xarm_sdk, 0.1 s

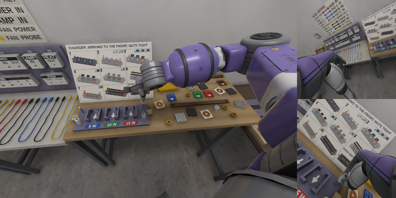R 472 -206 106, 0 0 -100, 97 -26 0, 6, tips 15 31 124, 16 60 126, 6 44 63, -10 42 56. L 240 360 377, 0 0 -100, -100 0 0, 96, tips 15 12 123, 21 -106 124, 4 -106 125, -13 -107 122. Base. Head -32 49. Camera 149 -41 501, 56 -35 -75, -53 -85 0
right.set_servo_cartesian([472.4, -205.7, 105.6, -179.9, 0.1, 75.0])
right.set_gripper_position(51)
right.move_thumb(15.1, 31.4, 124.2)
right.move_index(15.5, 59.9, 125.5)
right.move_middle(6.2, 44.4, 62.7)
right.move_ring(-10.0, 42.4, 56.3)
left.set_servo_cartesian([240.1, 360.0, 377.3, -180.0, 0.0, -90.0])
left.set_gripper_position(850)
left.move_thumb(15.1, 12.0, 123.1)
left.move_index(21.1, -105.7, 124.2)
left.move_middle(4.0, -106.2, 125.3)
left.move_ring(-12.5, -106.9, 121.5)
base.move(0.0, 0.0, 0.0)
head.move(-31.8, 48.7)

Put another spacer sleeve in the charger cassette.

right.set_servo_cartesian([472.4, -207.6, 100.7, -180.5, 0.1, 74.7])
right.set_gripper_position(0)
right.move_thumb(16.0, 42.8, 121.2)
right.move_index(16.8, 48.6, 122.2)
right.move_middle(6.1, 44.4, 62.6)
right.move_ring(-10.0, 42.5, 56.2)
left.set_servo_cartesian([240.0, 360.0, 377.3, -180.0, 0.0, -90.0])
head.move(-31.6, 48.6)
